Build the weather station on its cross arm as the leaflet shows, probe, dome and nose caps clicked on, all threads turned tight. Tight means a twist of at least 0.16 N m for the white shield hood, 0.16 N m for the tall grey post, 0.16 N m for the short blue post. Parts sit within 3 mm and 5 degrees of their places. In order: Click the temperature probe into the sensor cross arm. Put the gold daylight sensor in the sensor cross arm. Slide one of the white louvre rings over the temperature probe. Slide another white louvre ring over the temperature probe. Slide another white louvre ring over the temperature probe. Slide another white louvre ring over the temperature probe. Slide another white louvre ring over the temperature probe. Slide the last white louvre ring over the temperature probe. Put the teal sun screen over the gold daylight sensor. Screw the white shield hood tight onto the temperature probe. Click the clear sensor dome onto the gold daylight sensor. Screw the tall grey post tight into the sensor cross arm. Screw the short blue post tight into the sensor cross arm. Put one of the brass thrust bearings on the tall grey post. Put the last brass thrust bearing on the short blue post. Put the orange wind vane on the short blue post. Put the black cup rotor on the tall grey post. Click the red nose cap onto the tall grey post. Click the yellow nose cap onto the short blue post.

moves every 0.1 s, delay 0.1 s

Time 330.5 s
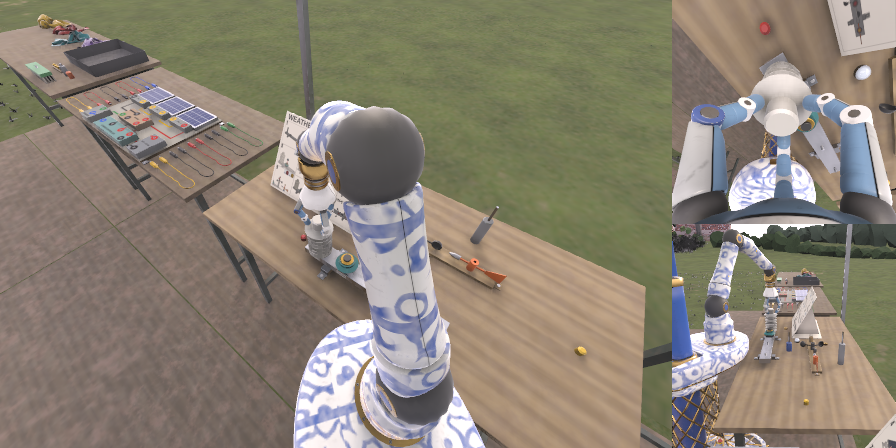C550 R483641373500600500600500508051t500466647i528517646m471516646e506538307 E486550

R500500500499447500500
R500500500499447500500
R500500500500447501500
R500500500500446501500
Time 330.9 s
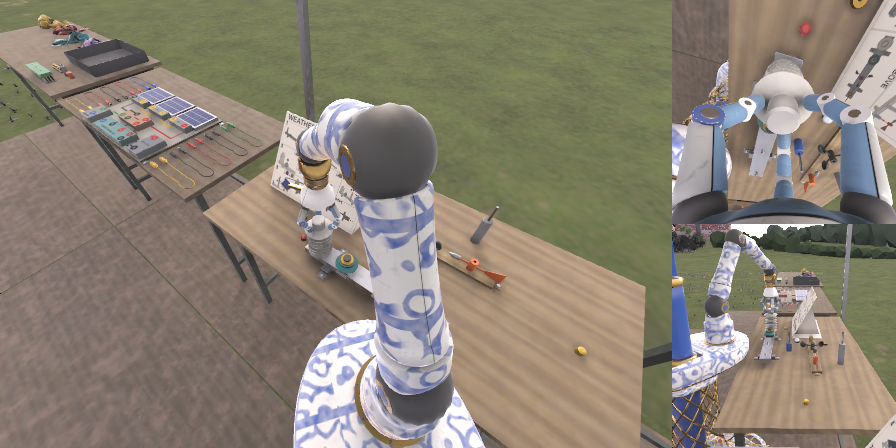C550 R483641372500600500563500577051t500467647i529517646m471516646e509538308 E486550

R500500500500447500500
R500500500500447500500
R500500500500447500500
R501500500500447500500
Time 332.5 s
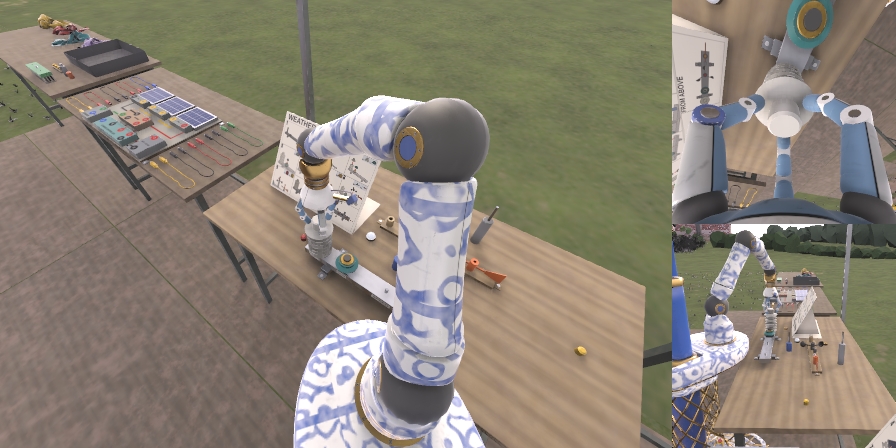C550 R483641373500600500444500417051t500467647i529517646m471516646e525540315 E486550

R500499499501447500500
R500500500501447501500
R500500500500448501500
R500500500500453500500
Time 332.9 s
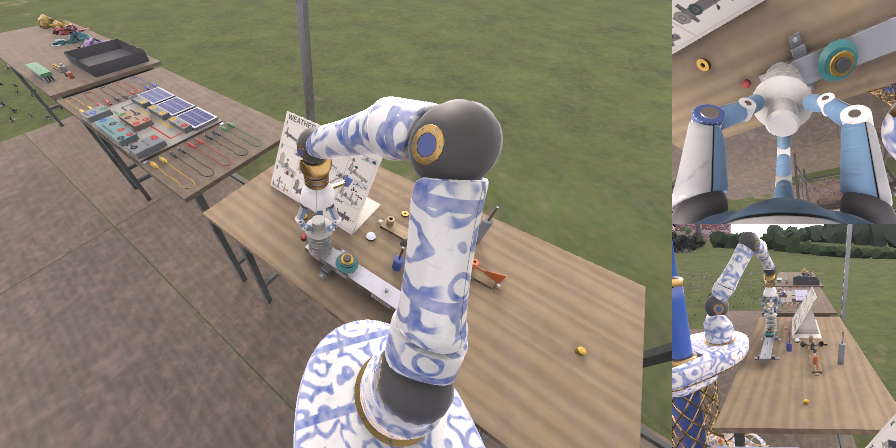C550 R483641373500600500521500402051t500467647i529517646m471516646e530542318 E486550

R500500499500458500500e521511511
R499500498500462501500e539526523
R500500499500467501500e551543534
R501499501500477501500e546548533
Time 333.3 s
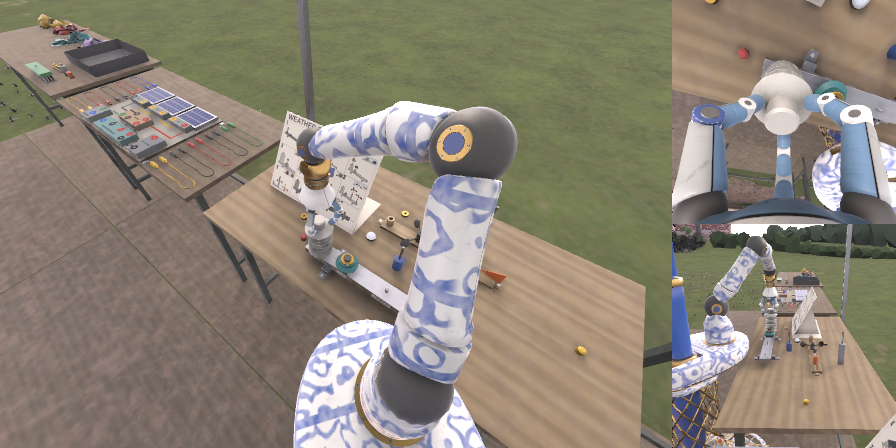C550 R483641372500600500574499433051t500467647i529517646m471516646e545553327 E486550

R500499502500489501500e525531519
R500500501500497500500
hold
hold
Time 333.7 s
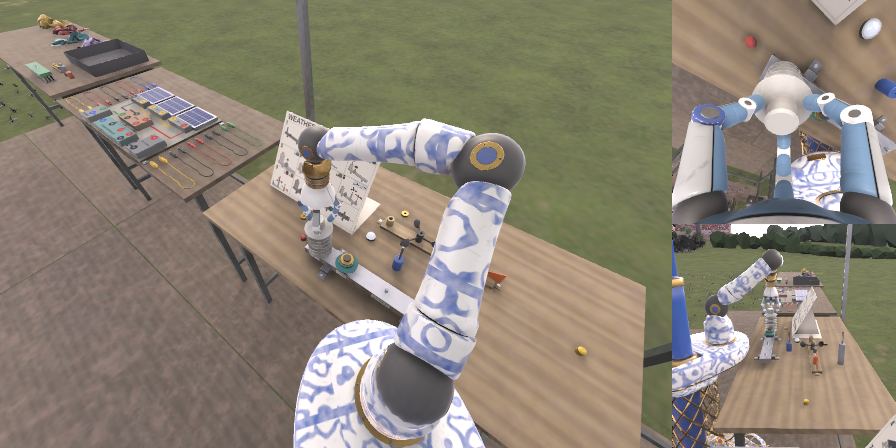C550 R483641373500600500584500446051t500467647i529517646m471516646e551560332 E486550

R500500499500501500500t500505500i497498500m504498500
R499500499500502500500i496498500
Rt500505500i496498500m504498500
R500500500500501500500t500505500i496498500m504498500
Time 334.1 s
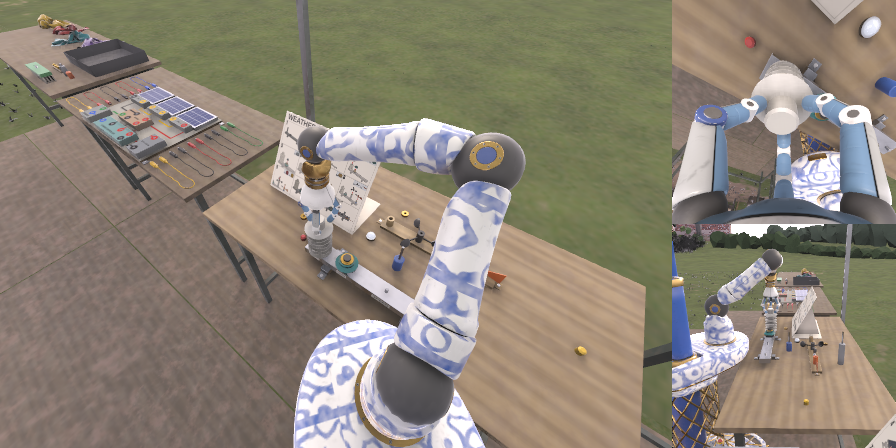C550 R483641372500600500583500444043t500471647i526515646m474515646e551560332 E486550

R500500500500501500500t500505500i496498500m504498500
R500500500500502500500t500501500i496498500m504498500
R501500500500503500500t500499499i496497500m504498500
R501500500500505500500i496497500m504498500
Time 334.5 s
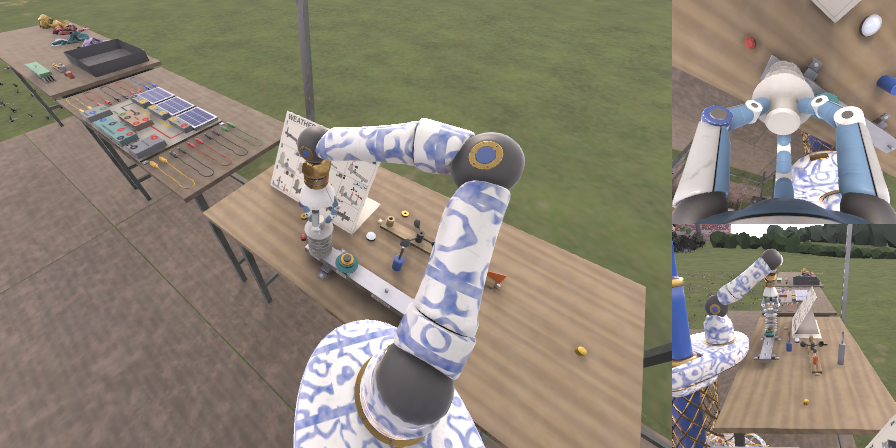C550 R483641372500600500582500442036t500473647i522513646m478513647e551560332 E486550

R500500500500513500500i496497500m499500500
R500500500500524500500t500509498i491495496m510495496
R500500500499537499500t500517494i481490490m519488490
R500500500499547499500t500517494i481491489m520487489e489487492
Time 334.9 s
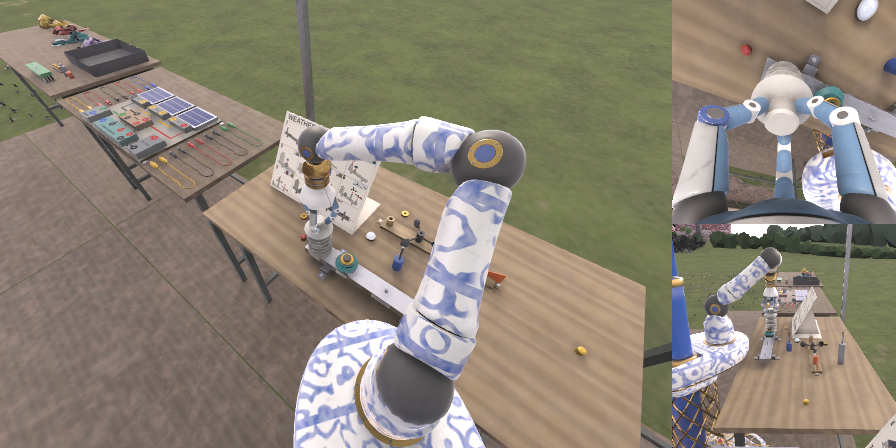C550 R483641372500600500563500422032t500474646i520510646m480513647e548556330 E486550

R500499500500552500500i481491489m520487489
R500499500500554500500t500517493i478489488m522485487
R500500500499554499500t500519491i476487485m525484484
R500500501499553499500t500520490i475487484m526483483
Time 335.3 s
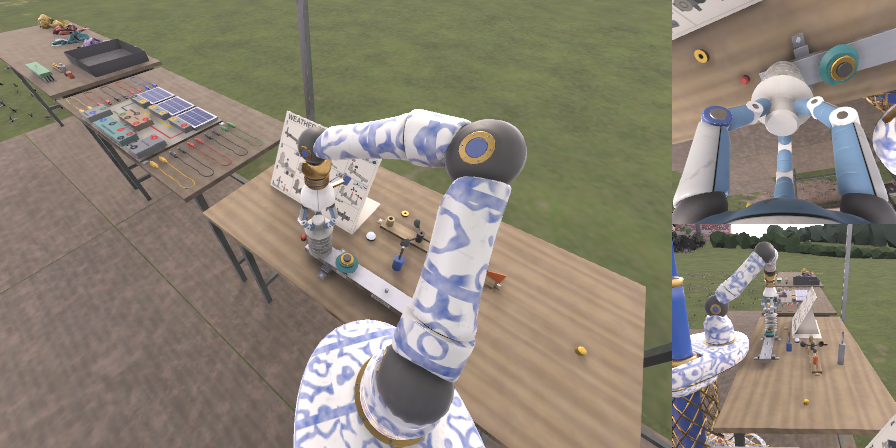C550 R483641372500600500489500401031t500475646i519510646m480513646e542550325 E486550

R501499501500553499500t500520491e486489491
R501499500500554500500t500519491m525482484
R501500501499554500500
R501500501499553499500
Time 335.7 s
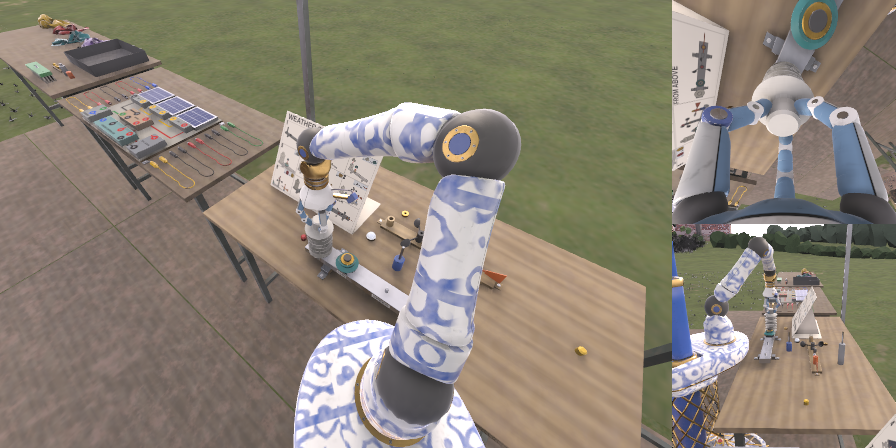C550 R483641372500600500421500439030t500476645i519510646m480514646e536545321 E486550

R502499501499553499500
R502500501500554499500
R502500500500554499500
R502500500499553500500e490495495
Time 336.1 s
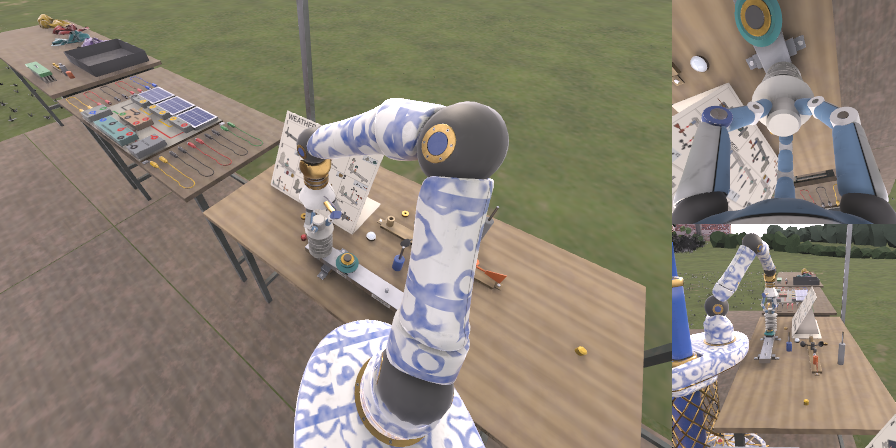C550 R482641372500600500401500516031t500477645i520511646m481514646e529541317 E486550

R503500500499553500500
R503500500499554499500
R502500500499553499500i473488484m523480484
R503500500499553499500
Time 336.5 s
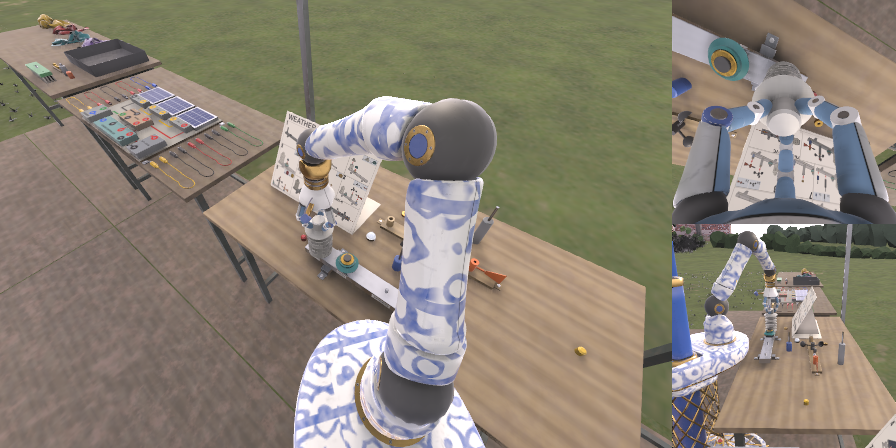C550 R482641373500600500443500582031t500476645i520510646m482514646e524540315 E486550

R503500500500554499500
R503500499500554499500e493498496
R503500499499553500500
R503500499499553500500
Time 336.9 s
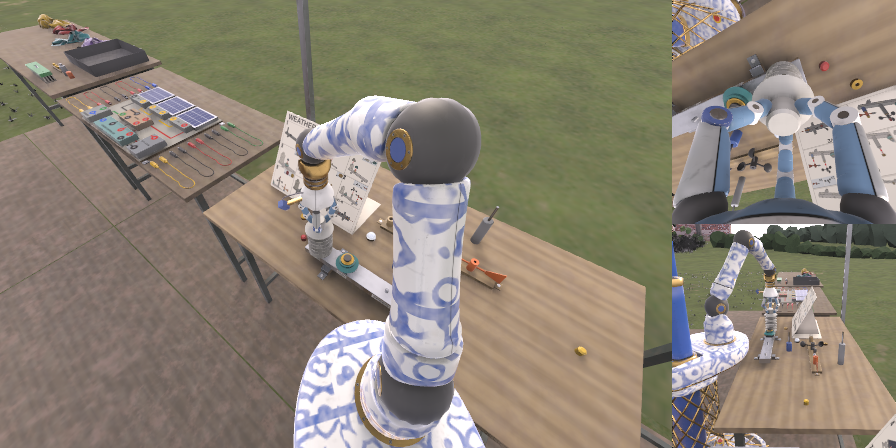C550 R482641373500600500521500598031t500476645i520510646m481514646e520539313 E486550

R502500499500553499500
R502500499500553499500
R502500499499554500500
R502500499499554500500
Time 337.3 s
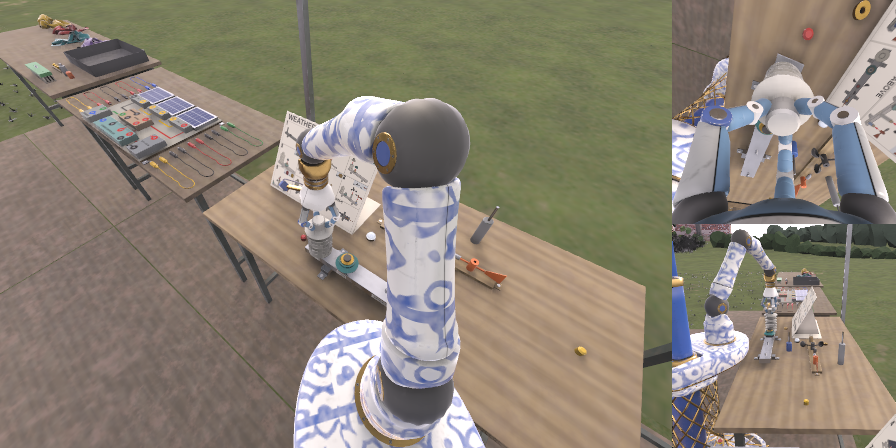C550 R482641373500600500585500553031t500475646i520510646m481513646e515538311 E486550

R502500499500553499500
R502500499500551499500i473490485m523483485
R501500499500543499500
R501500499500535499500e497500499
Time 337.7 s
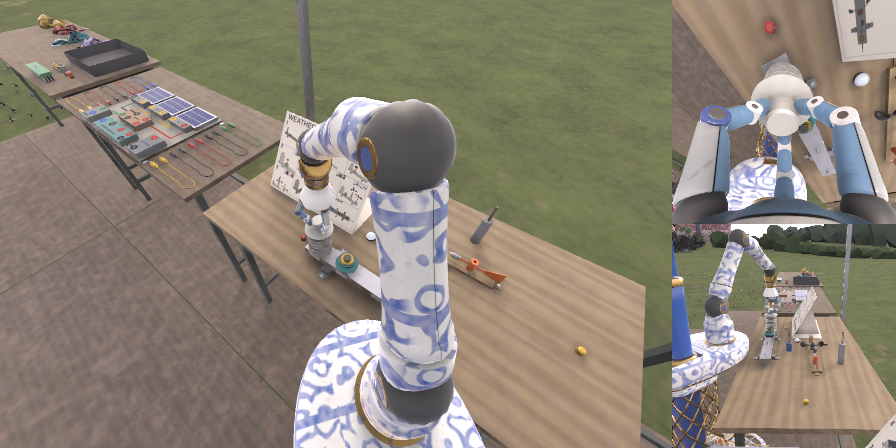C550 R483641373500600500598500478030t500475646i519510646m480512646e512538309 E486550

R501500499500531500500t500518492i477492487m521485487
R501500500500530500500t500520491i475491486m522483486
R501500500500530499500i473491485m523482485
R500500500500499500500
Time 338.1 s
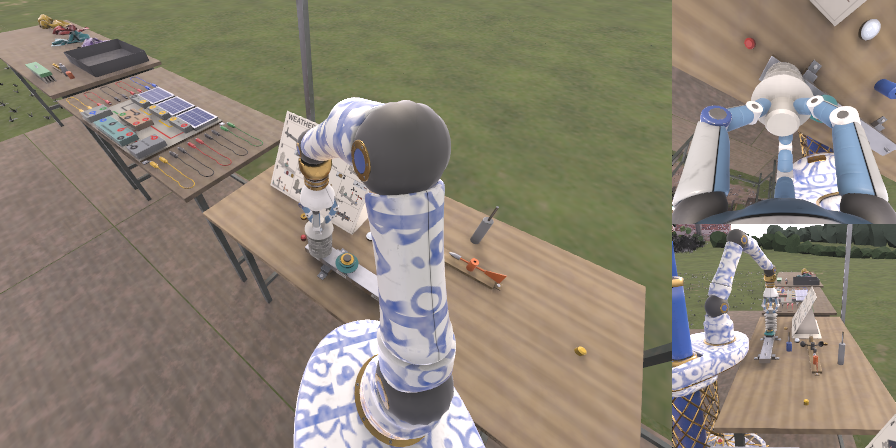C550 R483641373500600500577500436031t500475646i520509646m481514646e510538309 E486550

Rm522480485
hold
hold
hold
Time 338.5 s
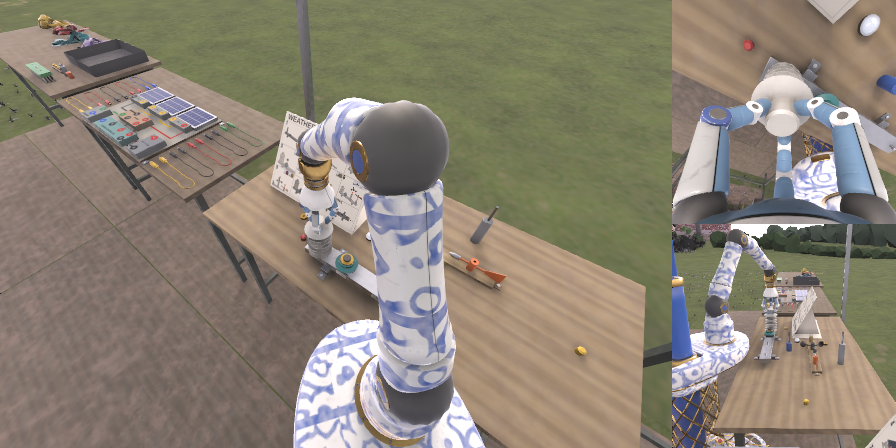C550 R482641373500600500581501442030t500475646i518511646m480512646e511538309 E486550

Rm524483485
R500500500500501500500
R500500500500506500500
R500500500500512500500
R500500500500516500500
R500500500500516500500
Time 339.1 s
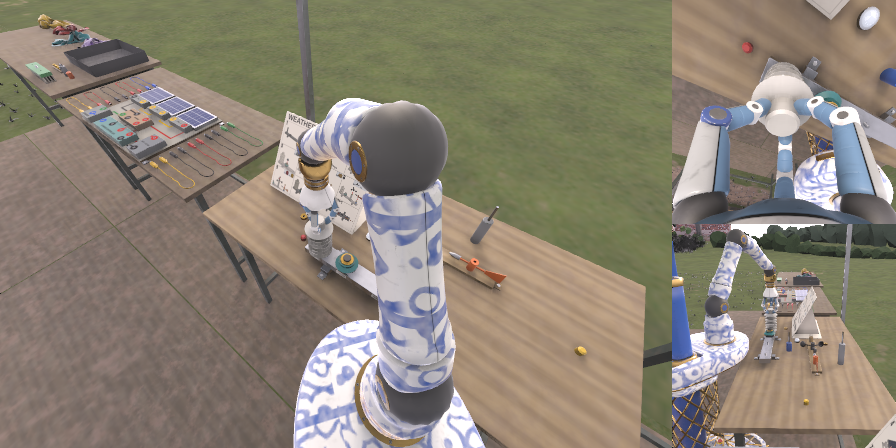C550 R482641372499600500574501433031t500475646i520509646m481514646e510538309 E486550

R501500500500512500500t501520490i472493485m521480485
R501500500500495500500m519478485
Ri470495485m519477486
hold
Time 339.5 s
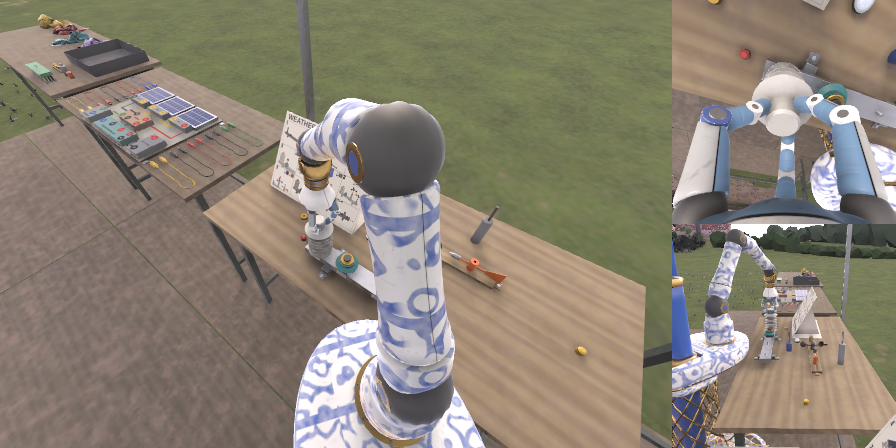C550 R482641372499600500571501430031t500475645i521509646m482515646e510538308 E486550

R500500500
hold
Rt500511496i485495494m512489494
Rt500499500i500499500m501500500
Ri501500500m499500500
Rt500499500i501501500m499500500
Rt500499500i501502500m498500500
Rt500498500i501502500m498501500
R500494500t500493500i506506500m492502500
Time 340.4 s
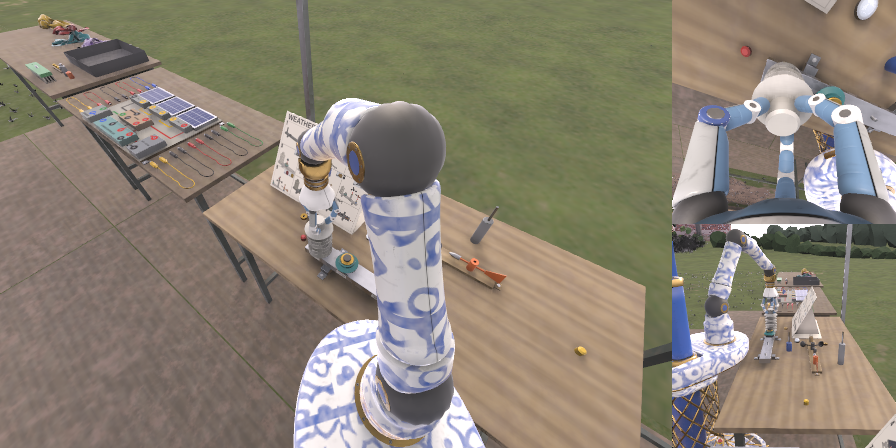C550 R482641372499600500571501430036t500472646i523510646m480516646e510538308 E486550

R500482500m492501500
R506474503500495500500t500496500
R517472508500487500500t500500501i502502500
R528483513500479500500m499499500
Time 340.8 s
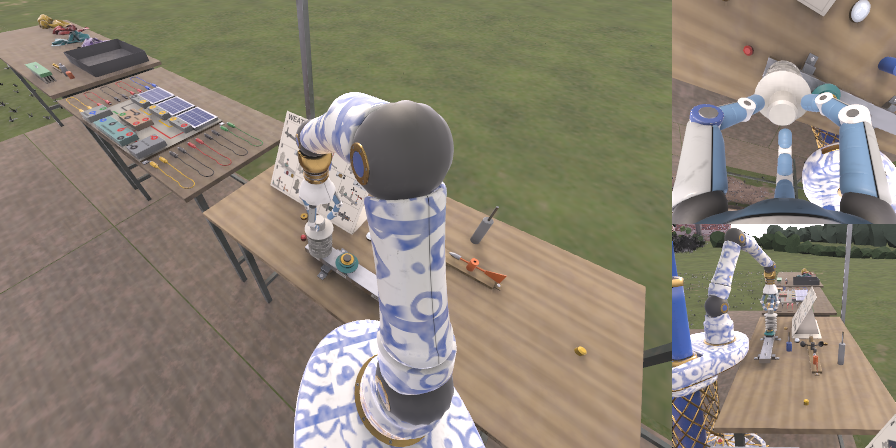C550 R484633373499600500575501434050t500466646i528515646m472517647e512536305 E486550

R536502517500472500500i500501500
R539519518500470500500
R539527518500470499500
R538531517500471499500
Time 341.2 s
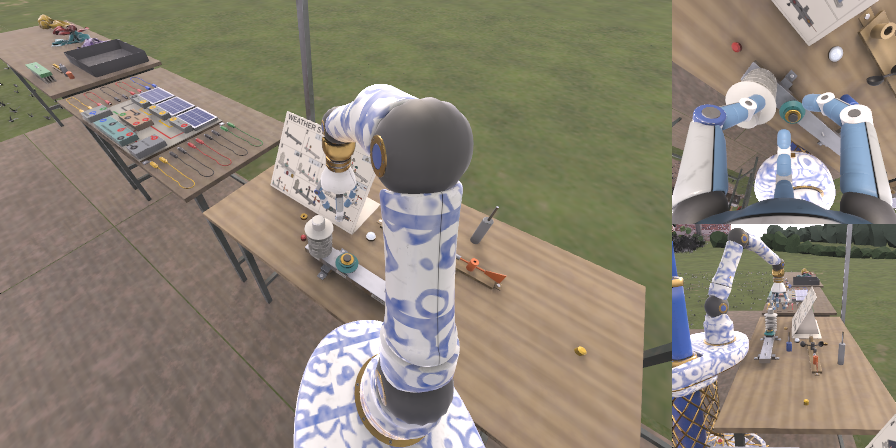C550 R500636381499600500595501469050t500467647i529516646m472516647e518538312 E486550

R536534516500472500500
R534536515501474500500
R532537514501475500500
R528539512501477500500
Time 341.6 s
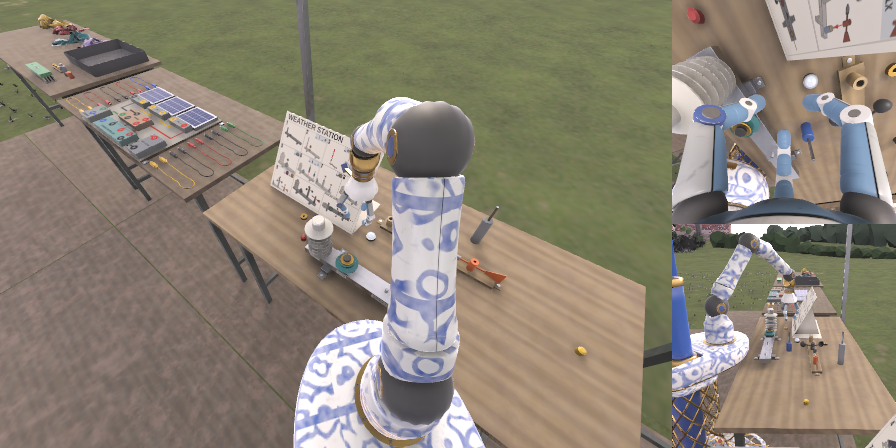C550 R515651388500600500599500510050t500467647i529516646m472516647e524545323 E486550

R524540511501481500500
R518535508501486500500e515519519
R509525504500492500500e510514513
R504515501
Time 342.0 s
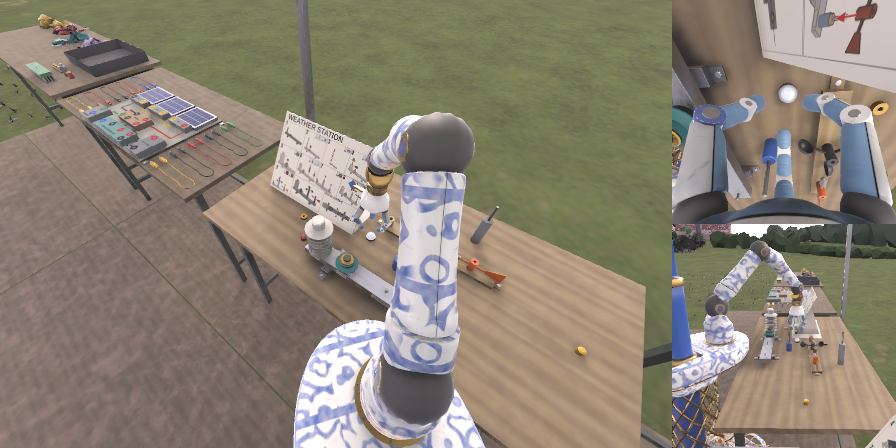C550 R524667392500600499594501535050t500467647i529516646m472516647e530553331 E486550

R501506500
hold
hold
hold
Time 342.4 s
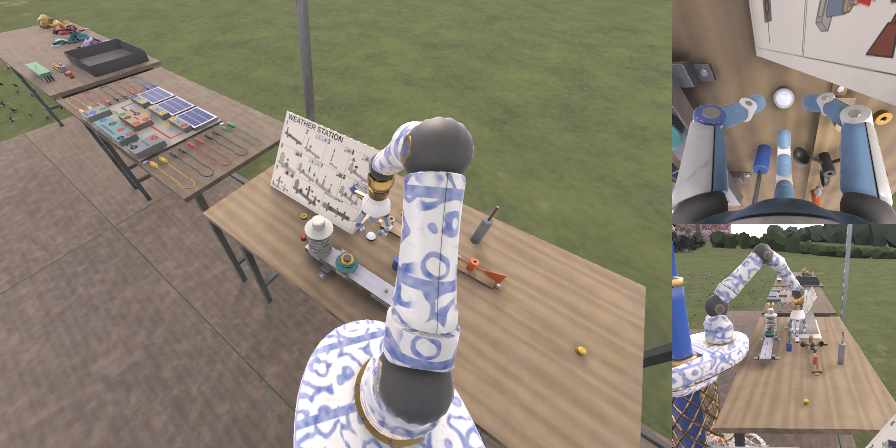C550 R525669392500600500593500536050t500467647i529516646m472516647e531554332 E486550

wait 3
R500506500501500500500t500503499i498499499m503499499
R500513500t500507498i493496498m507496498
R500519500t500501500i499500500m501500500
R500521500i501501501
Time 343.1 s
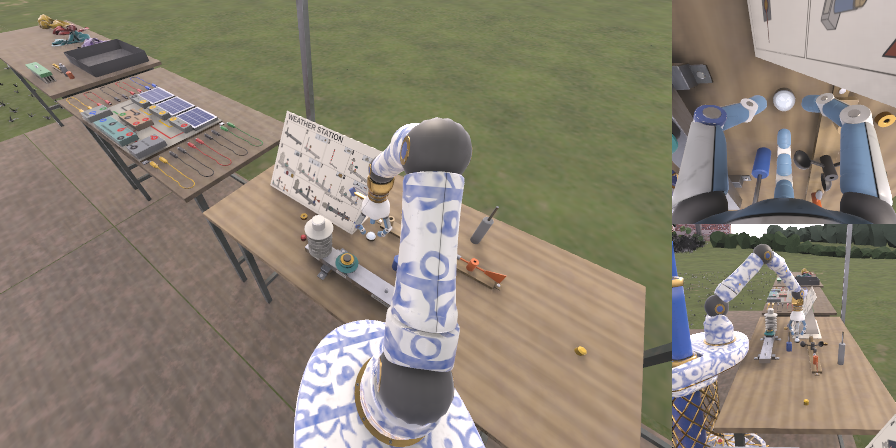C550 R525673392500600500593500536041t500472646i525514645m475514645e530556334 E486550

R500518500
R500512500
R500506500t500499500
hold
